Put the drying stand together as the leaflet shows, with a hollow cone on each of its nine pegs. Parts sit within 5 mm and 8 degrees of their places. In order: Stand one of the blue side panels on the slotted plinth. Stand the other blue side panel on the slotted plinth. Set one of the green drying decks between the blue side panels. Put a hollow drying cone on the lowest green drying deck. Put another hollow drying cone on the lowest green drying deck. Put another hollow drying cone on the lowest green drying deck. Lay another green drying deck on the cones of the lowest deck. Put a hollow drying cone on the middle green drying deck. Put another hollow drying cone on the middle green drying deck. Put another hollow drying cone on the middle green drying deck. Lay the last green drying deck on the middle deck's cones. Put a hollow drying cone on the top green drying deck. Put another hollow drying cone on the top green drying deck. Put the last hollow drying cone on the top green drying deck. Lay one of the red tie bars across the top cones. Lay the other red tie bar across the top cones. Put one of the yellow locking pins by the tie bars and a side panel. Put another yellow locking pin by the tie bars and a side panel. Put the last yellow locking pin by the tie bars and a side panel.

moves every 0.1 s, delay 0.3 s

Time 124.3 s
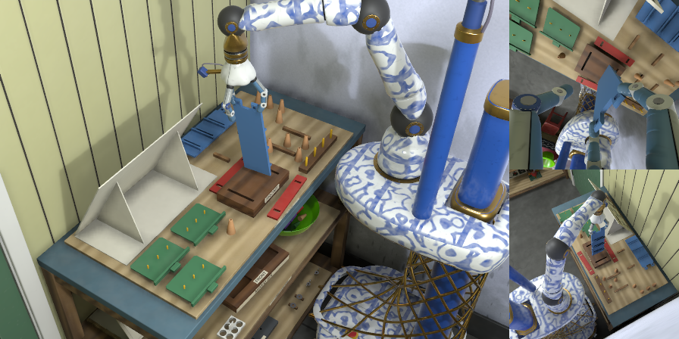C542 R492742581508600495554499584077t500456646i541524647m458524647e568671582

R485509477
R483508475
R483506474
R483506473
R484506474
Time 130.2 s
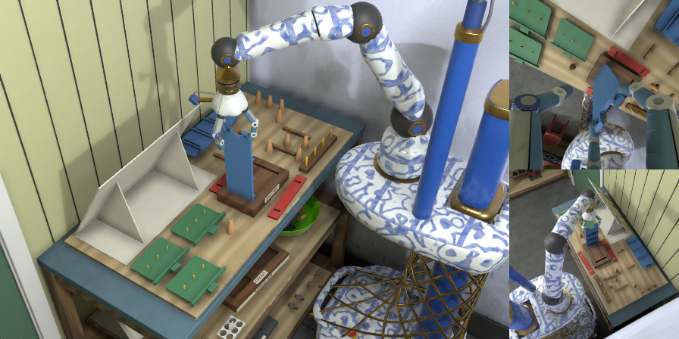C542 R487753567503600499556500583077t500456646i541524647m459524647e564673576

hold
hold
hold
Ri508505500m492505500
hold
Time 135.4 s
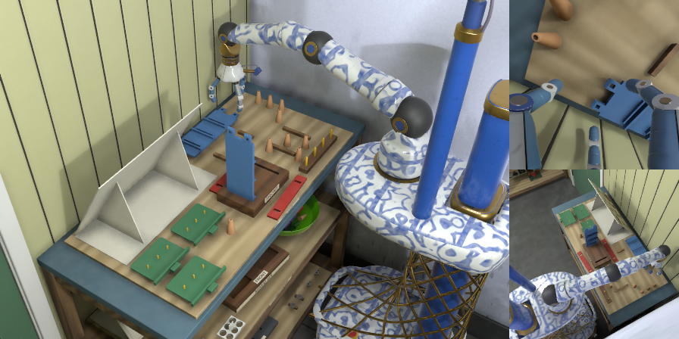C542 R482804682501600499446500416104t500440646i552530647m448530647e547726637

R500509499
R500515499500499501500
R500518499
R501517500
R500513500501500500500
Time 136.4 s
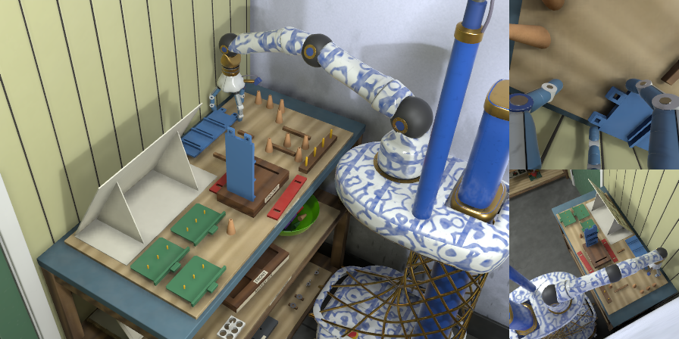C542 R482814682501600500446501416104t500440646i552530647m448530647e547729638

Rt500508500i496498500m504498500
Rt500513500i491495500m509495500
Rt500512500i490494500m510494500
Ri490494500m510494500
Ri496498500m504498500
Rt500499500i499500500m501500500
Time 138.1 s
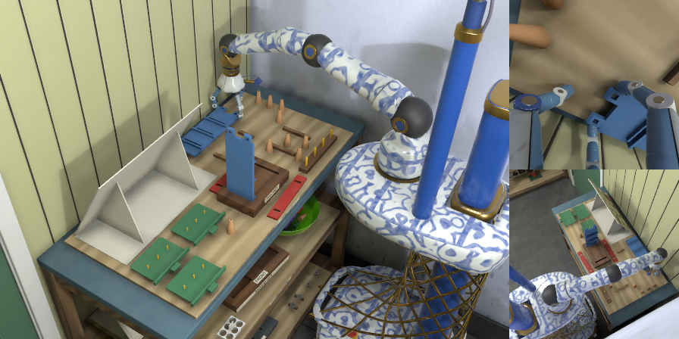C542 R482813682501600500446501416077t500457647i543522647m457521647e547728638

R497468495i489499499m512500499
R495460491499501500500i488499499
R494454487499500501500i487498499m513499499
R492452482498500503500i486498498m514498498
R491450477497500504500i485498498m515498498
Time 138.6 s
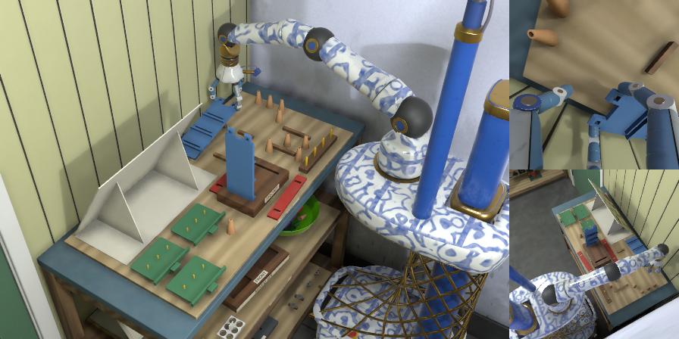C542 R481802680500600501446501416078t500457647i543524647m457524647e548723637

R489451472497500505500i484497498m516497498
R487454467497499506500m517497498e509473491
R485459463496499506500i483497498m517496498e508477490
R484464460496500505500i482497497m518496497
R482470458496500505500i481496497m519496497
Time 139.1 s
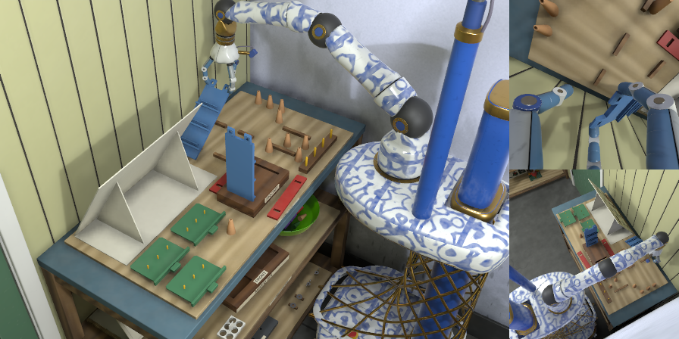C542 R476777669494600497446494416078t500457647i542524647m457524647e550709631

R482475456496499505500i480496497m520496497
R483481459497499505500i480496497m521496497
R483486462497500505500i479496497
R484491467498500504500i478496497m522495496
R486494472m523495496
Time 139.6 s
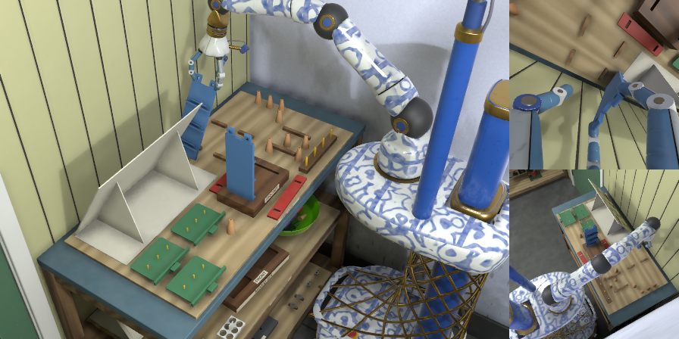C542 R466760647485598492448485416077t500457647i542523647m458523647e552698624

R488497478499499501500i477495496m524495496
R491498484i476495496
R495499491m525495495
R498500496i475495495m526495495
Ri474495495m527495495
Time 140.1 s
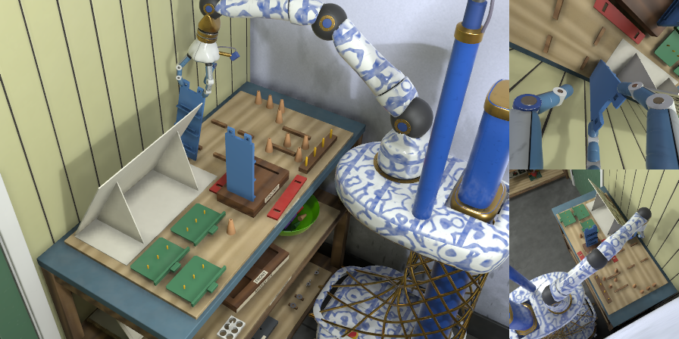C542 R459757632480597489449480416077t500457647i542523647m458522647e550695618

Rm527495494
Ri473495495m528495494
Rm529495494
Ri472495494m529495494
Ri471495494m530495493
Ri470495494m531495493
R500499500i470495493
R500497500i469495493m532495492
R501493499i468495493m533495492
R502488498
R505485496i467495492m534494491
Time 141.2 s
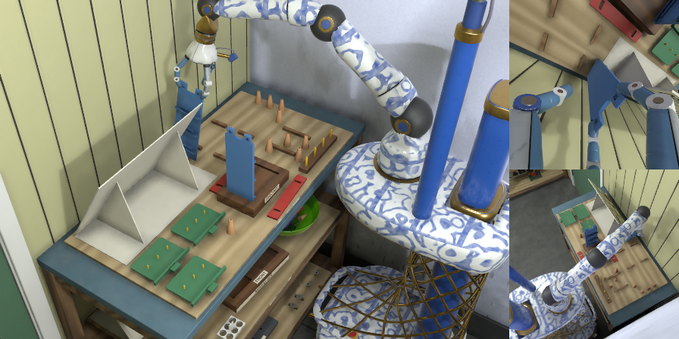C542 R458756631480597489449480416076t500457647i542522647m458522647e550696617

R508483494m535494491
R512482490501500500500i466494492
R517482485501500499500i465494491m536494490
R523484480502501498500
R528487477502501498500i464494491m537494490
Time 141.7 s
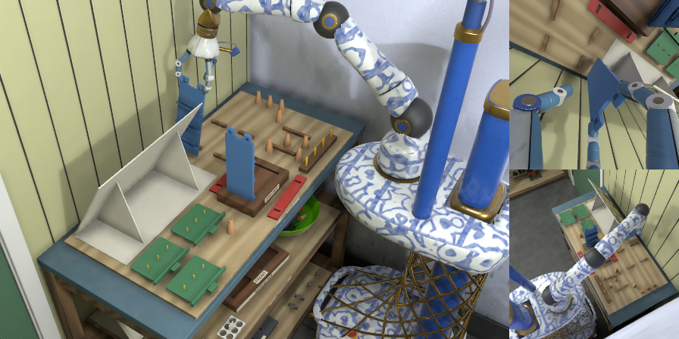C542 R460750629480597489449480416076t500457647i542522647m458522647e551693616

R532491473503500498500i463494490m538494490
R535494469503500497500m538494489
R536497467503500496500i462494490m539494489
R537498468503500496500i462494489
R538498468503500497500i461494489m540494488
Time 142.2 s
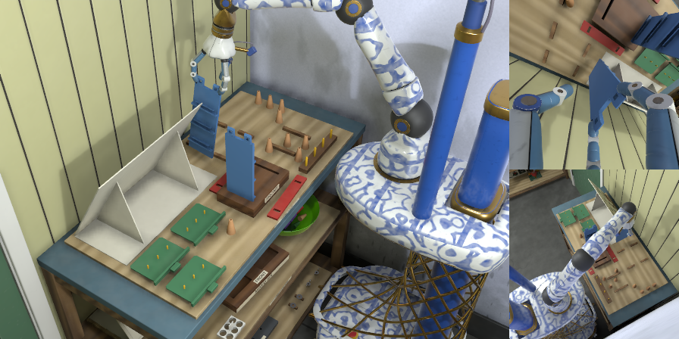C542 R476743615483598495448486416076t500457647i542522647m458522647e567676607

R537497467503500497500
R537498468503500497500i460493488m541494488
R535499472503500496500i459493488m541494487
R533501478503500497500m542494487
R530502485502500497500i458493487
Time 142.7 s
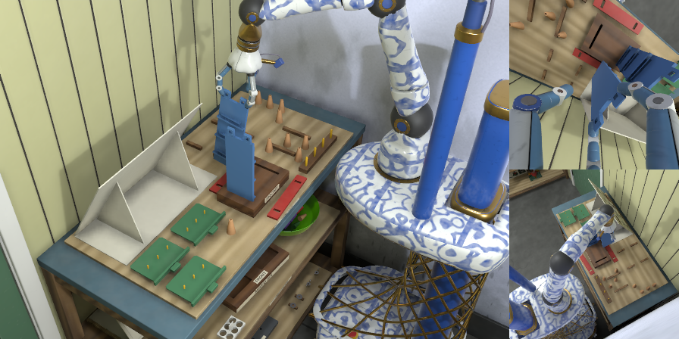C542 R495743599487599501447494415076t500457647i542522647m459522647e583666593

R527503494501500498500m543493486
R525504503501500498500i457493486
R522504511m544493486
R519505518i456493486m544493485
R517506523i456493485m545493485
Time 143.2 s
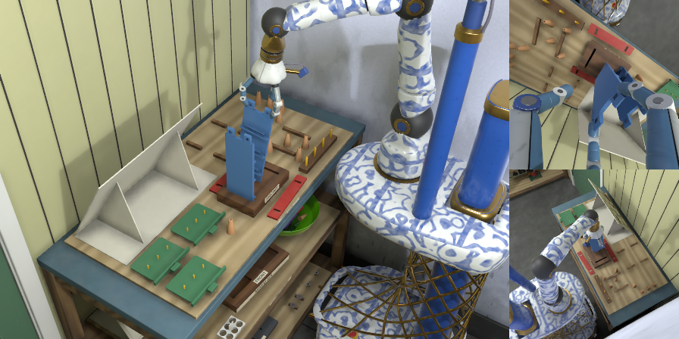C542 R510744593491599505447499415076t500457647i542522647m459522647e594663585

R517505525i455493485
R518505525
R517507526m545494485
R515508524
R514508521
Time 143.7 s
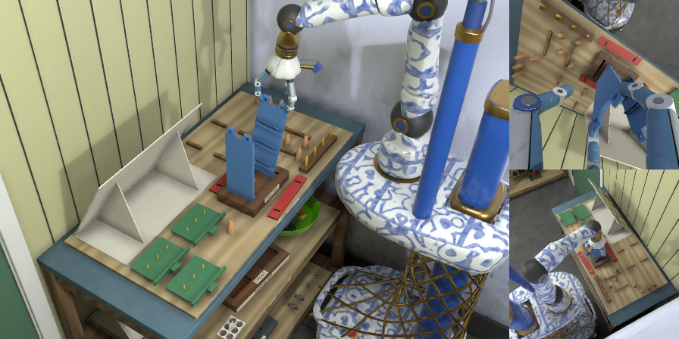C542 R519746603491599505447499415076t500457647i541522646m458522647e601662580

R512507517
R509505514i455494485
R506504510m546495485
R504502507
hold
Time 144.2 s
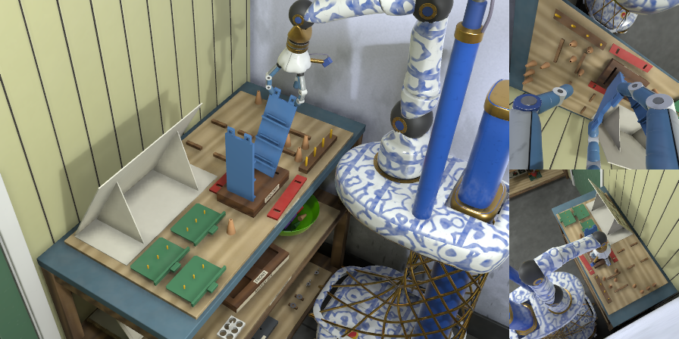C542 R527749614491599505446499416076t500457647i541523647m458522647e603662579

R501500501
hold
Rm546495484
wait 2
R502500502i454494484
R503500504m546495484
R505500507
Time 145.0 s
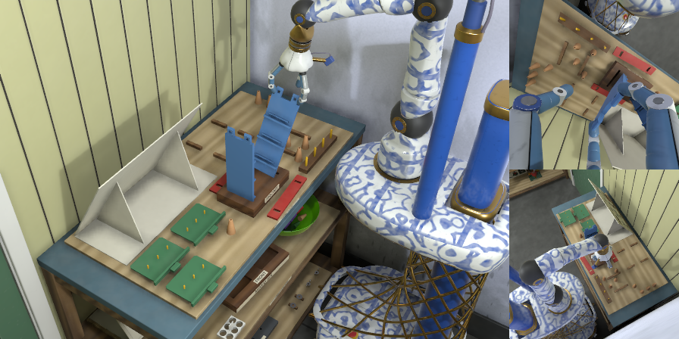C542 R528750616491600505446500416076t500457647i541523647m459523647e603662579

R505499509
R505499509i454495484
R504499507m546495484
hold
hold
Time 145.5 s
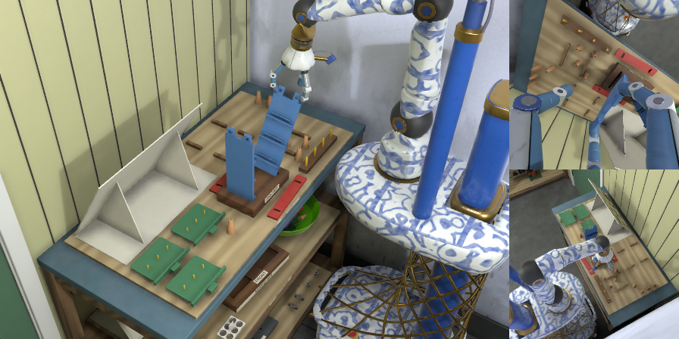C542 R530750619492600505447500415076t500457647i542523647m459524647e604662579

hold
R500500500
hold
Ri453495484m546494484
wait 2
R500499498501501500500i453495484
R499499495
R496498490501501500500m546493484
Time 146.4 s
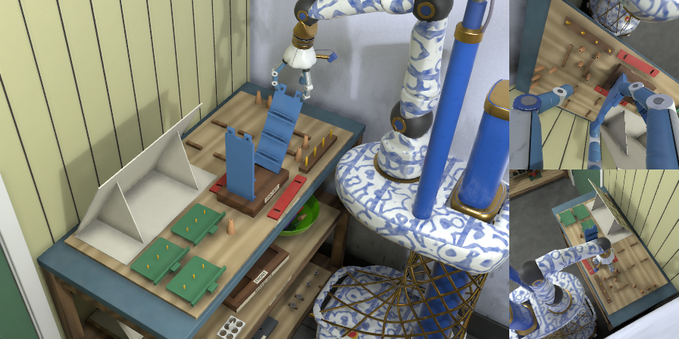C542 R531750621492600505447500415077t500457647i542524647m459524647e604662579

R492496485500501500500
R489494480
R486495477
R485495476
R485496477
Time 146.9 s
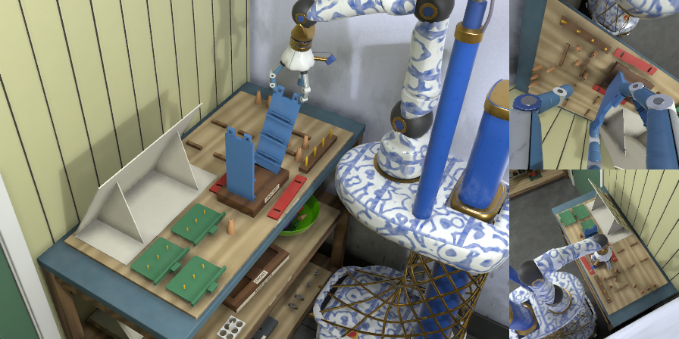C542 R529749616492599506445501417077t500457647i542524647m459524647e604662579

R487498479
R489498481
R494499487
R498499492
R500500495
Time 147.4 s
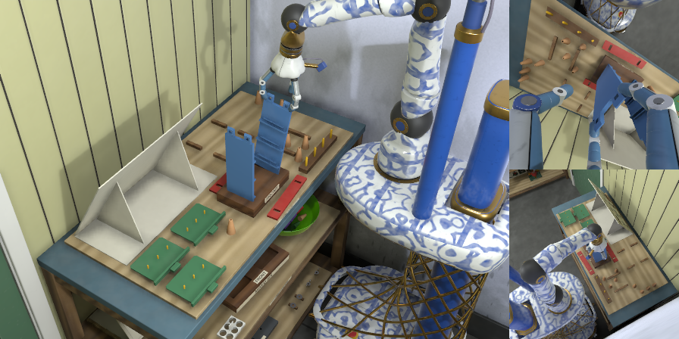C542 R521747603492599507445501417077t500457647i542524647m459524647e602662579

R500501497
R499503499m545493485
R498505501499500499500
R497505502
R498504502499500499500
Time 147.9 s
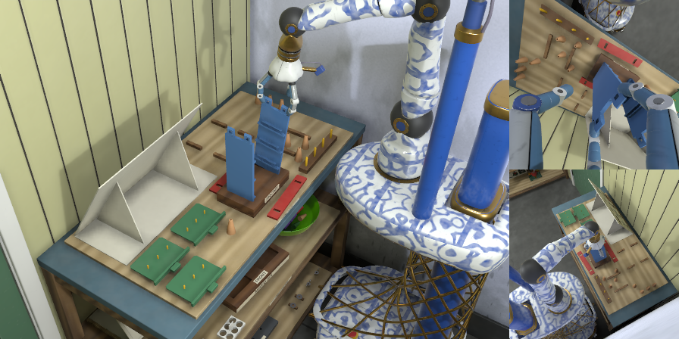C542 R520747601492599506445501416077t500457647i542524647m459524647e602662579

R499502501m545492485
hold
hold
hold
hold
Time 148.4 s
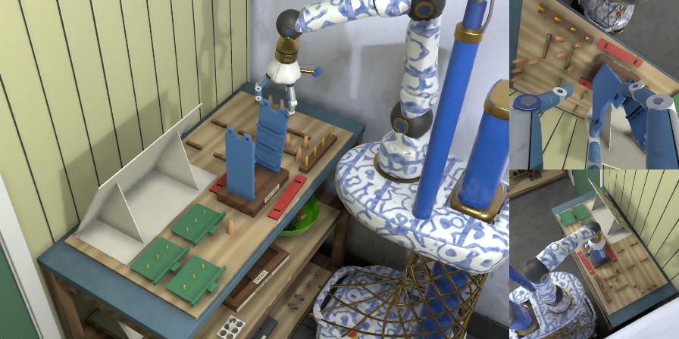C542 R519749601493600506445501416077t500457647i541524647m459524647e600662581

R499500501499500499500
R497501502499500498500
R495503504499500498500
R494505504498500498500
R494505505498500497500
R494505505498500497500
R494505505498500497500
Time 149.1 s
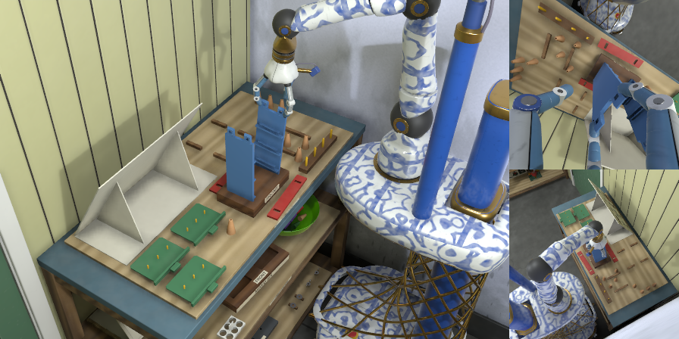C542 R518750602495600504445501416077t500457647i541524647m459524647e597662583

R494504505498500497500
R495504504498500498500m545492485
R497503503498500499500
R499501501i454494484
hold
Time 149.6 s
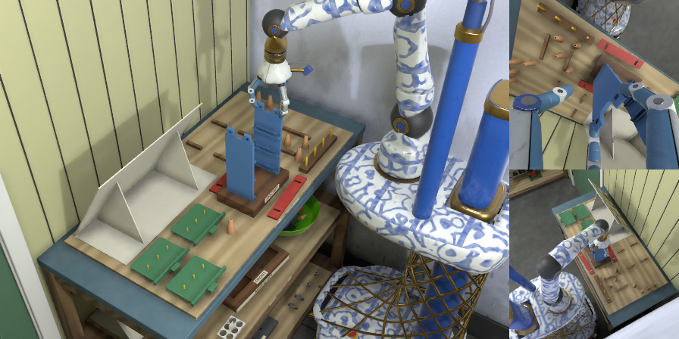C542 R515753605501600501446501416077t500457647i541524647m459524647e591663589

hold
Ri508505500m492505500
hold
Ri508505500m491505500
Ri509504499m491504499
Ri507503500m493503500
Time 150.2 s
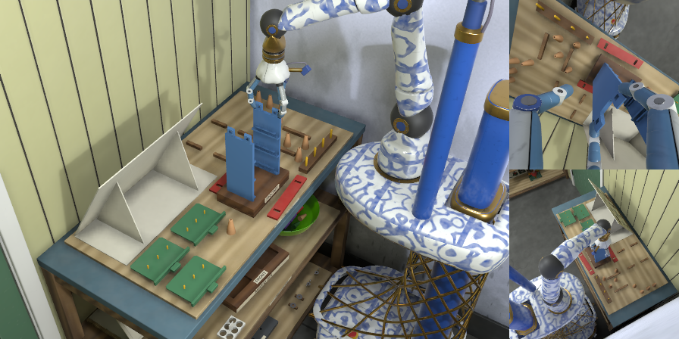C542 R514753605501600499446500416083t500457647i545527647m455527647e589664591

Ri504502500m497502500
Rm499500500
hold
hold
hold
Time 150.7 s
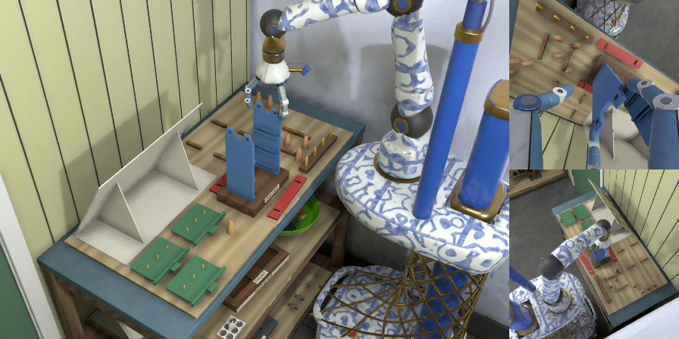C542 R514754605501600499446500416096t500457647i554531647m446531647e589664591

R500492500t500501500i499499500m501500500
R499484499t500503500i494497500m506497500
R497476495501501500500i490494500m510494500
R492474489501502501500i490494500m510494500
R483479475501504503500i490494500m510494500
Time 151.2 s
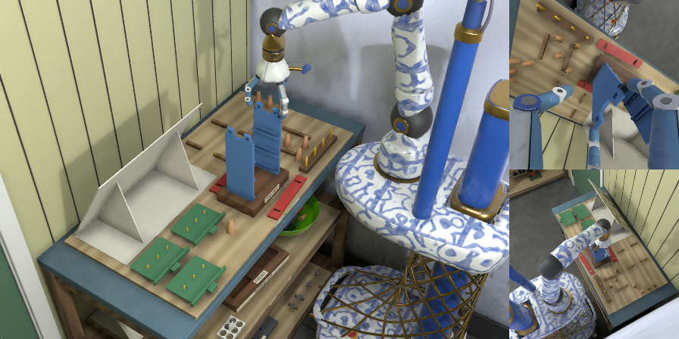C542 R514752605501600499446500416095t500457647i553531647m447531647e590664590

R475488462501506505500i490494500m510494500
R471492455502507507500t500504500i497498500m504498500
R470493454502507507500t500501500i499499500
R470493454502507507500i499500500m501500500e482505502
R469494454502507507500t500498500i496498500m503498500
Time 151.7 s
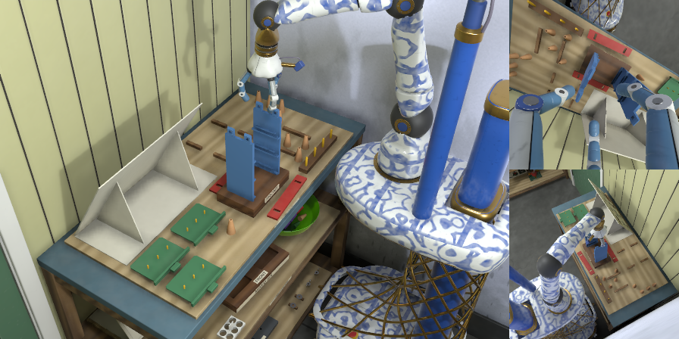C542 R504741591495600503439499421069t500460647i538522647m462522647e588664588

R469494454501508508500
R470495453501508508500
R471502455501507507500
R472511457502506507500
R474523460502506507500
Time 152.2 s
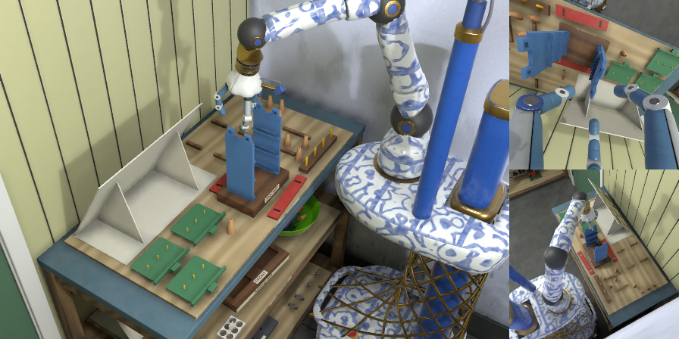C542 R490738570485599508430495429066t500460647i535521647m464520647e578667588

R476531462502506507500
R476535464501506506500
R476535465501505506500
R476536464502505506500
R476536464502506506500
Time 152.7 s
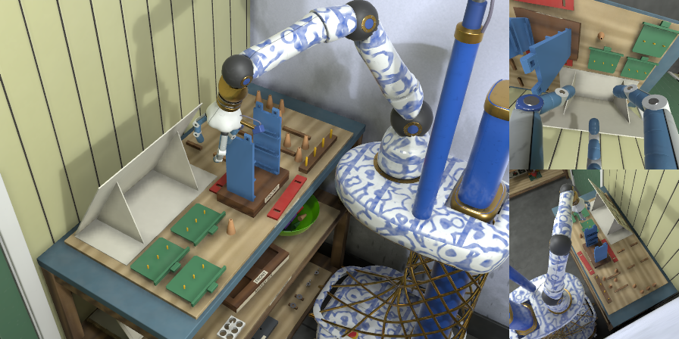C542 R476748548476596514423490437065t500460647i535520647m465520647e562674581

R476536464501506506500
R476536464501505507500
R477536464502505507500
R477535465502505506500
R481529472501504505500
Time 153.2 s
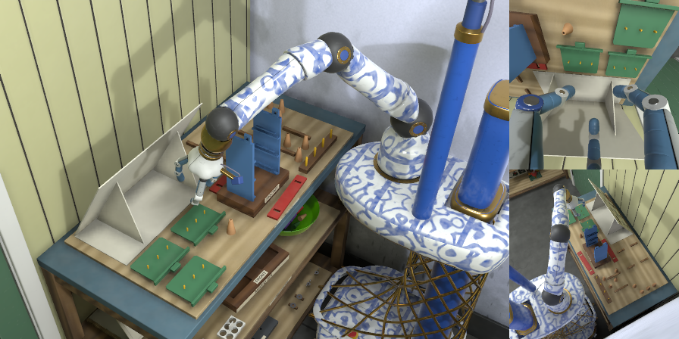C542 R462768528468593520418484446065t500460647i535520647m465520647e545691563

R486521481501503504500
R493511491
R497504497
R499500501500500501500
hold
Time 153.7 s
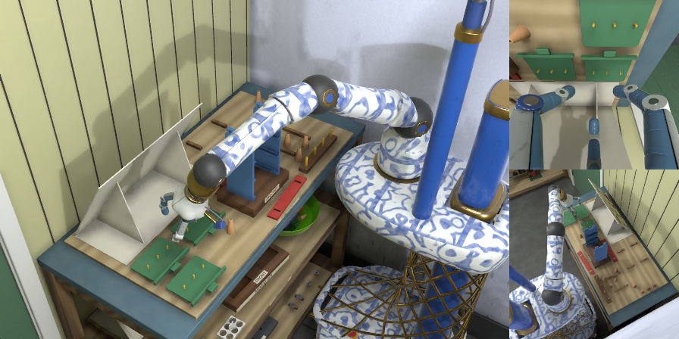C542 R454781515464590525415479451065t500460647i535520647m465520647e539707550

hold
B494501500
B484505499
B473509499
B465511499
B459512499
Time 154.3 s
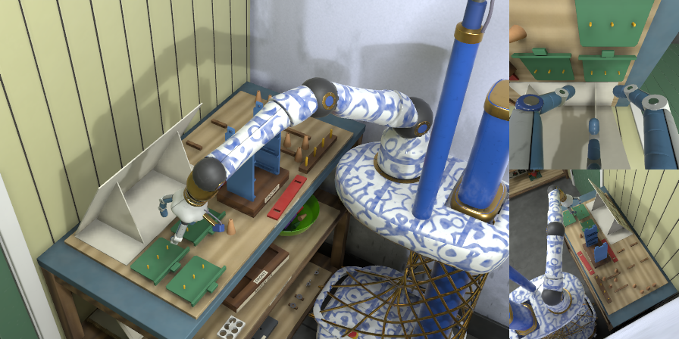C542 R454782514463590525415479451065t500460647i535520647m465520647e540708547

B457513499
R501499499 B460512499
B466511499
B475508499
B486504500
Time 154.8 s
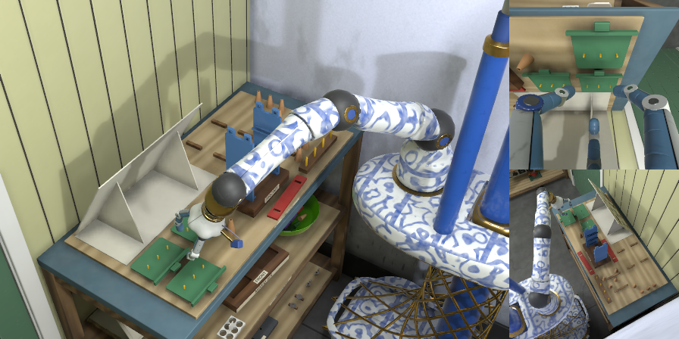C542 R466781500463589525415479451065t500460647i535520647m465520647e551708535

hold
hold
hold
hold
hold
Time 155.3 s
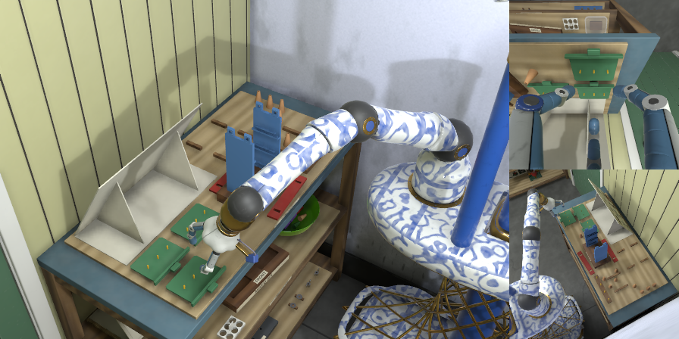C542 R473781492463589525415479451065t500460647i535520647m465520647e558708526

hold
R500500500
R500505500e500505500
R500513500e500513500
R500521500e500520500
R500526500e500523500
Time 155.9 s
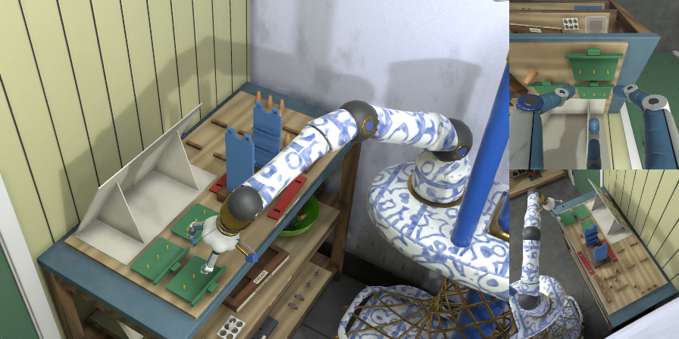C542 R473781492463589525415479452065t500460647i535520647m465520647e558708526

R500525500e500522500
R501521500e500520500
R501519500e500520500
R500520501e500521500
R500519501e500521500
